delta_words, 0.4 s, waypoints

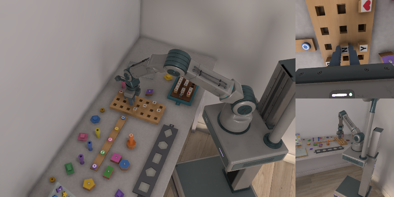R -24 1371 1167, 0 100 0, 36 -1 93, 18. Base. Camera 1413, 4 75 66, 100 -5 0

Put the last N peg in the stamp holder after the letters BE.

R up 14 tipaway 0 close 18 B500500500
